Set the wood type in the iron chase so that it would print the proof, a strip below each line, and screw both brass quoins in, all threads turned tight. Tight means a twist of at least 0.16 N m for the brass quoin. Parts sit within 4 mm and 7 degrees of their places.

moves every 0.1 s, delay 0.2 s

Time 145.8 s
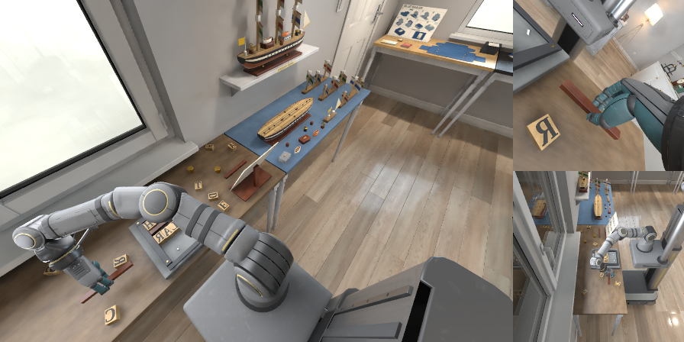C549 R395656284499600500572501431011t513528604i518552605m504552605e450595314 E452550

R570500556t501515495m500495498e561474544
R571500556499498499500e564478538
R567500553499498499500i499490497
R559500546
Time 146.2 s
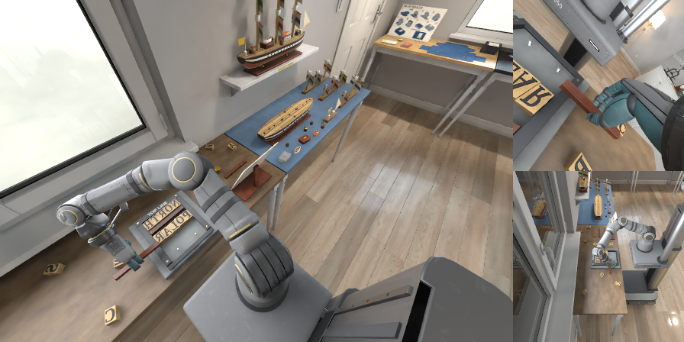C549 R414654300499600500573501432011t512528604i518552605m504552605e467586329 E452550

R545500535500498500500
R531500525t502514495i499491497
R517500514
hold
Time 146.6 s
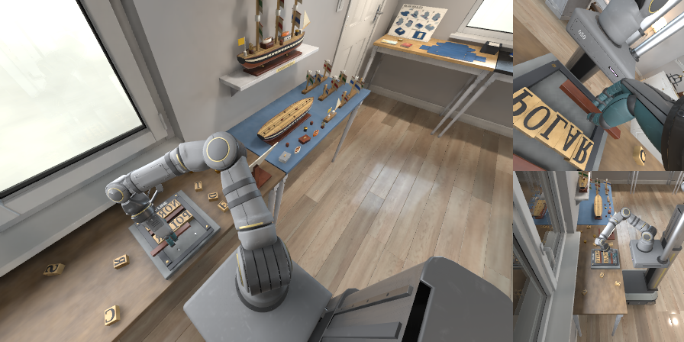C549 R434655315499600500574500433011t512528604i518552605m504552605e485580337 E452550

hold
R500500501500500499500
hold
R500500500
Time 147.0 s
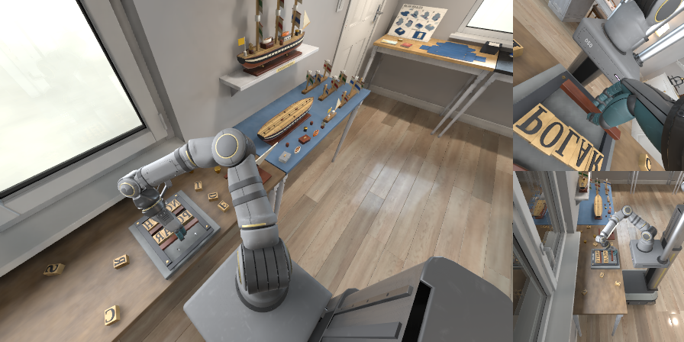C549 R438655319499600500575500434011t513528604i517552605m504552605e489578338 E452550

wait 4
R500500500
hold
Rt501513496i500491497
hold
hold
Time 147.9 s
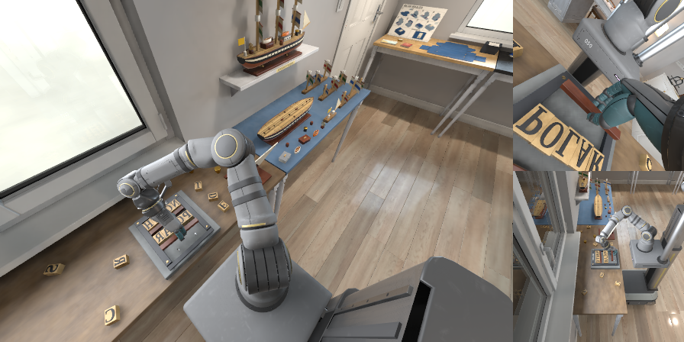C549 R438655319500600500575500434011t513528604i517552605m504552605e489579338 E452550

R498507501495499502500
R498514501491498503500i500492497
R498518502491498503500
R499516501t501513496
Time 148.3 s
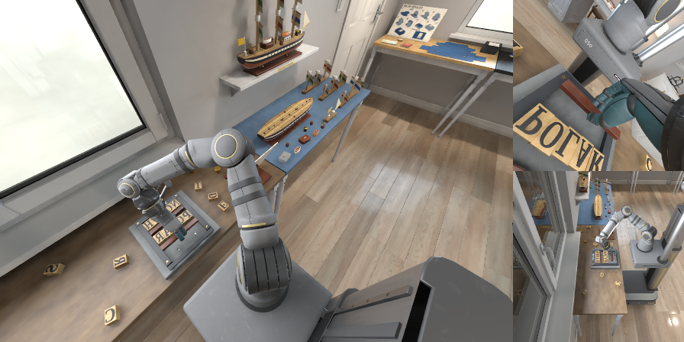C549 R438655319499600499575500434011t513528604i518552605m504552605e489579338 E452550

R501511502
R503507504
R503506503502500499500
R502506502503500497500
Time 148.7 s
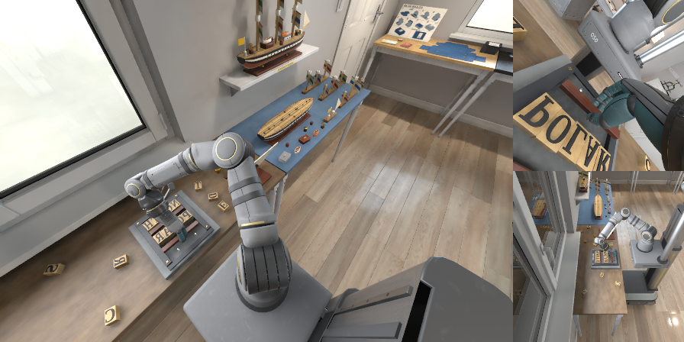C549 R437661319497600491576496435011t512528604i518552605m504552605e488584340 E452550

R500507499505500496500t502514495
R499506499505500496500t502511496i499494498m500496498
R499504499t501504499i500498499m500499499
R499502500t500499500i500501500m500501500
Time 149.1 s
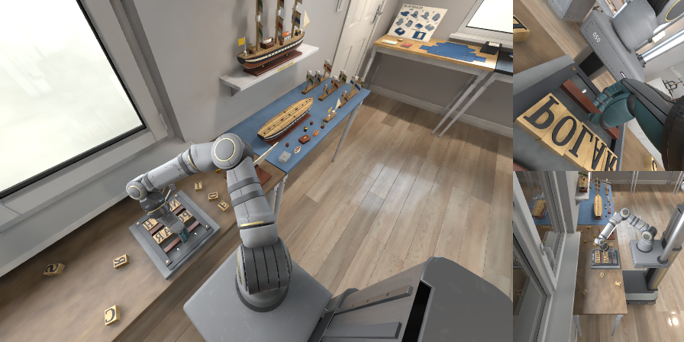C549 R438663319499600493576496435011t512528604i518552605m504552605e487584340 E452550

Rt500498500m500501500
Rt499498500i500501500m500502500
Rt500497500i500502500m500502500
Ri500502500m500502500
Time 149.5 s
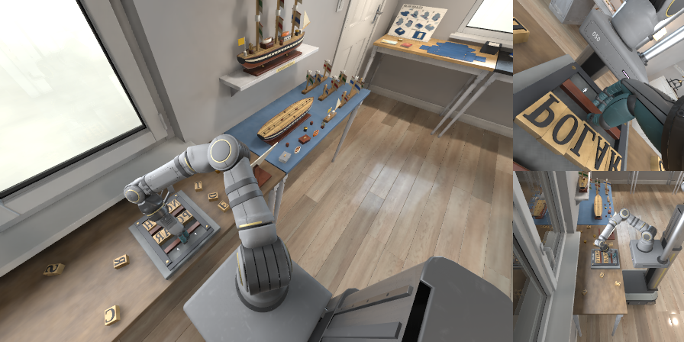C549 R438664319502600497576497435014t513527604i518553605m504554605e485584340 E452550

Rt500497500
Rt499497500m500499500
Rm500499500
Rt499497501
hold
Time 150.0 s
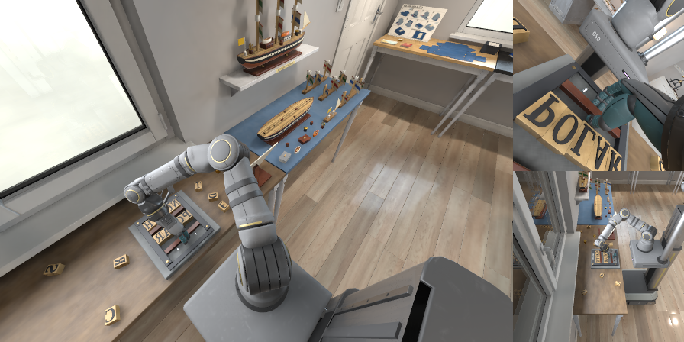C549 R438664319501600497576497435018t512524604i518556605m504555605e485584340 E452550

Rt500498501
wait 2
R500494500502501500500
R501489499503502501500
R505485494503502501500
R511486489m500501500
R518492483t501500500
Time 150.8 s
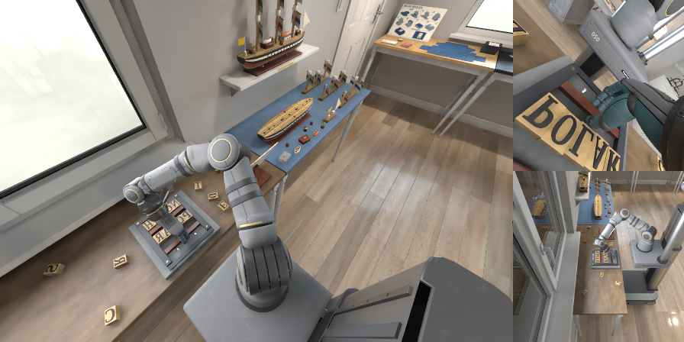C549 R438663319501600498576498434020t512523605i518556605m504555605e486583339 E452550

R521499481
R517506485
R508510493
R497509503
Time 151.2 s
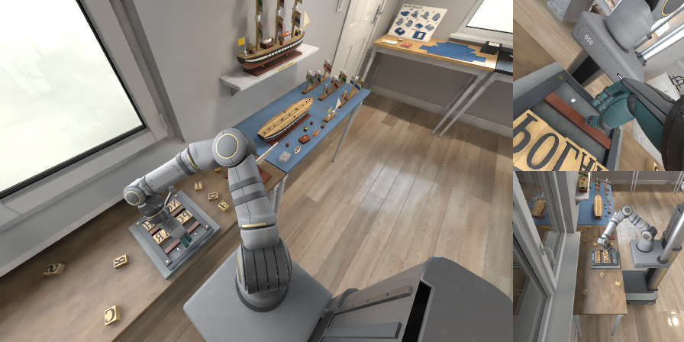C549 R442659315500600500575500434021t512522605i518556605m504556605e490578338 E452550

R489507511
R484503514
R483501516
R483500515
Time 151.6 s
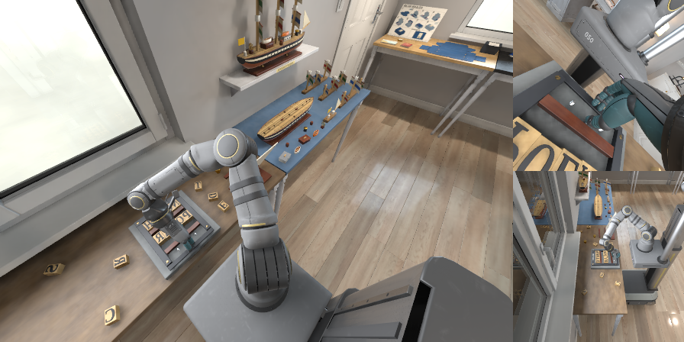C549 R443662314501600500575499434021t513522605i518556605m504556605e490579339 E452550

R484500515
R488500511
R492500508
hold
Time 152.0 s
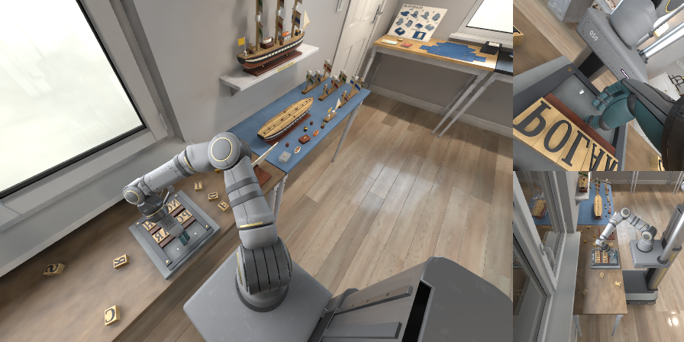C549 R437663319501600500575499434020t513523605i518556605m504556605e486582339 E452550

hold
hold
hold
R502492498e505498501
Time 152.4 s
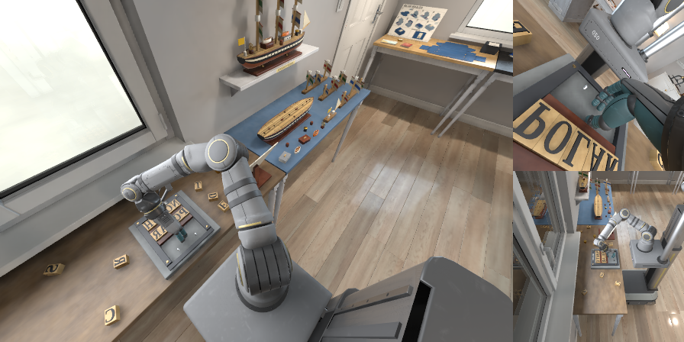C549 R435663321501600500575499434020t513523605i518556605m504556605e484583339 E452550

R504484496501500501500
R504475496
R503472498
R501478500
hold
